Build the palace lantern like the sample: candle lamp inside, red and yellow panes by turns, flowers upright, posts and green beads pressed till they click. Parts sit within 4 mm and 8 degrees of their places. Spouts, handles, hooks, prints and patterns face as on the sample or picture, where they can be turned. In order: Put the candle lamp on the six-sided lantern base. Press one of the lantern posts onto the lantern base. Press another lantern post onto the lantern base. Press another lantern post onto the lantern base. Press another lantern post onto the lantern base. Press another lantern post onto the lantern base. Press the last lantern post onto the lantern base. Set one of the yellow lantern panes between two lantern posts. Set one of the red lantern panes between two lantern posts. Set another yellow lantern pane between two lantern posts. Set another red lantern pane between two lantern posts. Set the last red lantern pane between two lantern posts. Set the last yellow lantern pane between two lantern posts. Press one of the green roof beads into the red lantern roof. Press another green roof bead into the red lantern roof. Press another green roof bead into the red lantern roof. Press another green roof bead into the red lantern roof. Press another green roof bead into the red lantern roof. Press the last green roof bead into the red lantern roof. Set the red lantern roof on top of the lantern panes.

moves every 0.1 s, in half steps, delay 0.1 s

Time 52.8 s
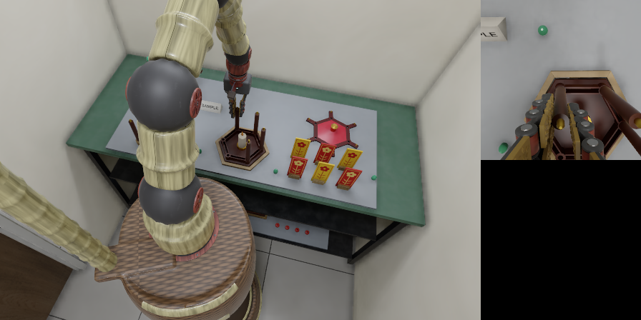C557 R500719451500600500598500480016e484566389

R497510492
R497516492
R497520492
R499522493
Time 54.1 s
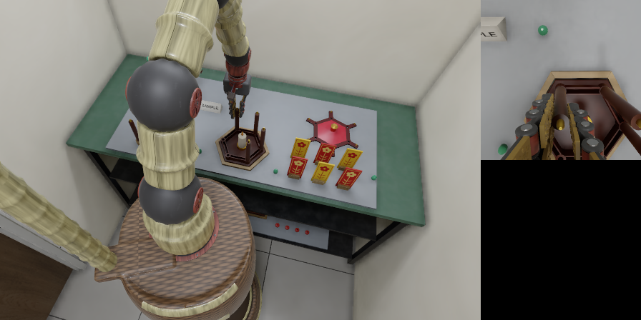C557 R500719451500600501598500480016e484566389

hold
hold
hold
R497494497
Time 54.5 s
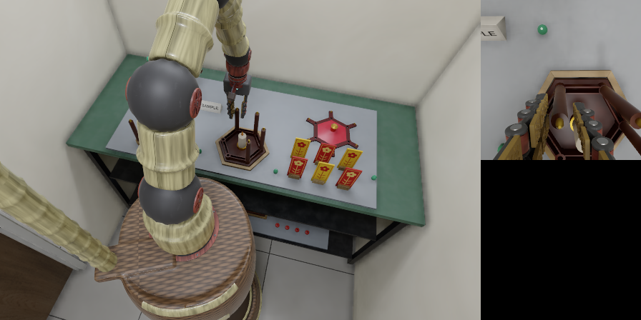C557 R500719450500600500598500480030e484566389

R497466497
R498432499
R498404499500500500500
R491396496497500501503
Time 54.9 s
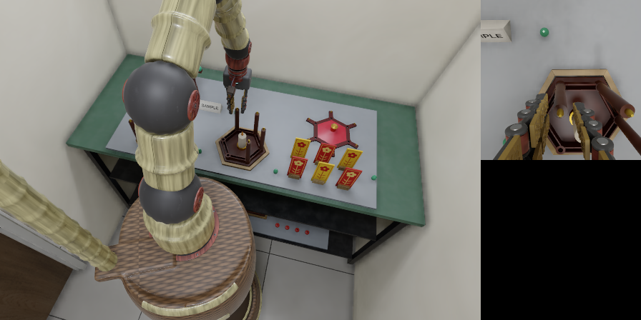C557 R499704450500600500598500480030e483559383

R460416498
R424450500500500500500
R400484501
R392504500500500500503
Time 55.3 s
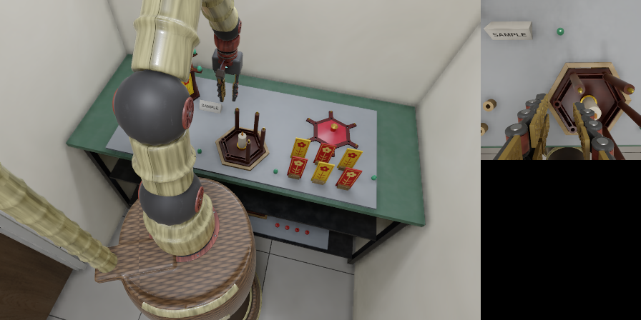C557 R483696451501600500598499480030e475552377

R392516500499500502503
R392516498499500502503
R392516498
R392516498
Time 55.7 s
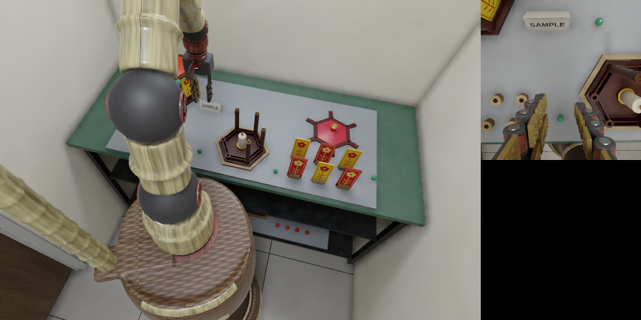C557 R459700451501600500598499480033e464554379

R392516498
R392514500
R392516500
R393516501
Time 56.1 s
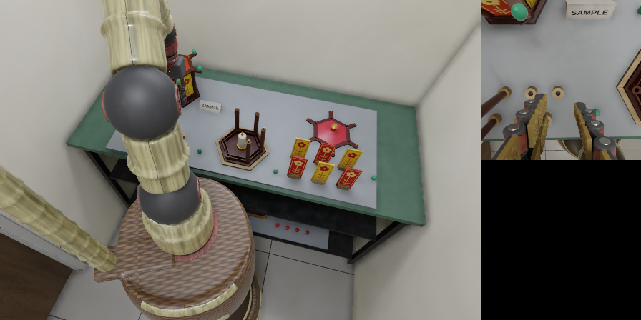C557 R438703451501600500598499480033e453557382

R393516501
R394516499
R404514501
R419510501
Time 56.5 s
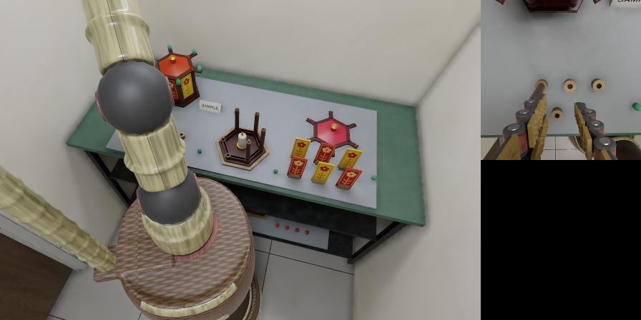C557 R415707452501600500598499480033e441562384

R453506498
R486500498
hold
hold
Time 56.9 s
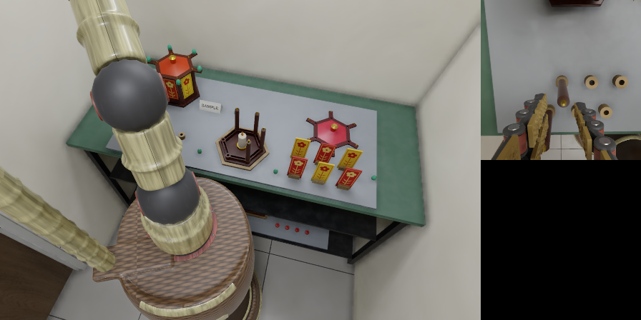C557 R409708452500600500598500480033e438563385

hold
hold
R503522499
R504546500
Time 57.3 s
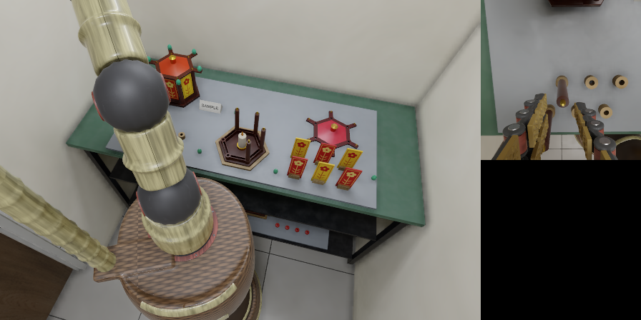C557 R409710452500600500598500480033e438564386

R507560499
R504554500502500501490
R503536499
R502518496
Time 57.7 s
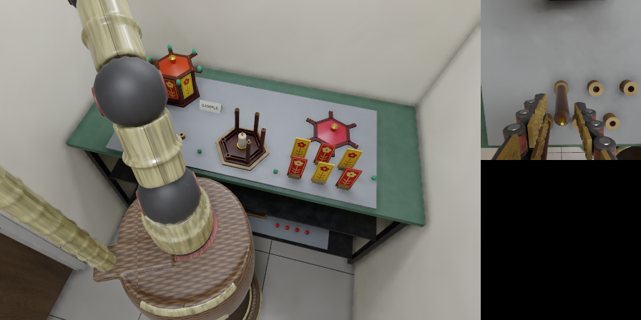C557 R409722452500600500598500480033e436571391

hold
hold
hold
R503498499500500500477
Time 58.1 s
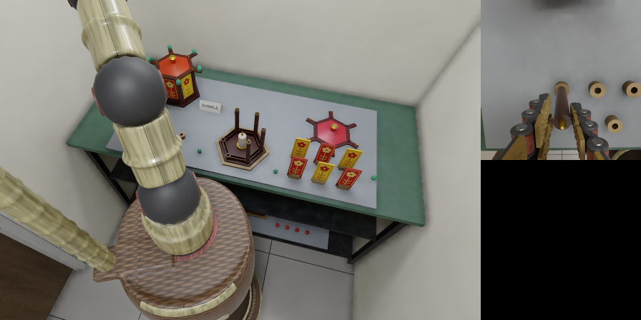C557 R409723452500600500598500480023e436571391

hold
hold
hold
hold
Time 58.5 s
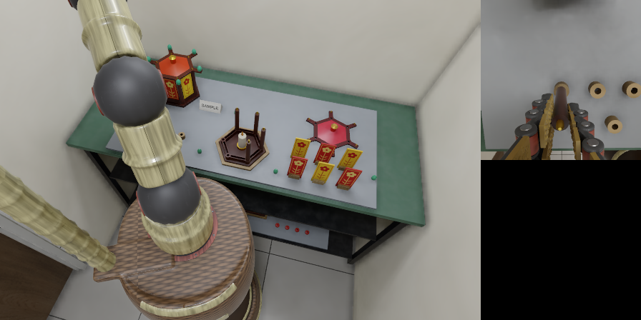C557 R409723452500600500598500480016e436571391

hold
R503492497
R503468497
R510442496
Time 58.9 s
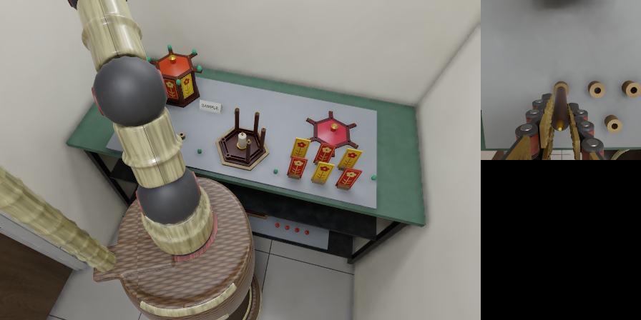C557 R410721452500600500598500480016e436570390

R539436484
R574450468
R596470458
R603486457
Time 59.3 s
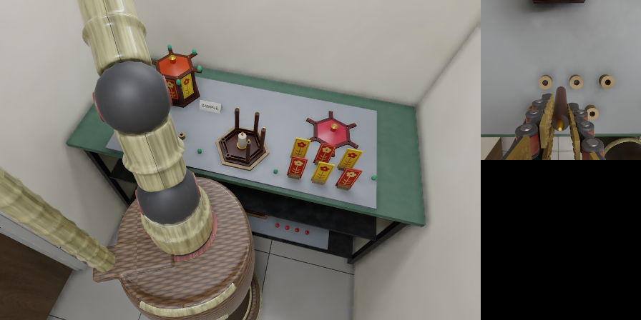C557 R423710446499600501598501480016e445560382

R603496457
R602498458
R603496457
R606494456
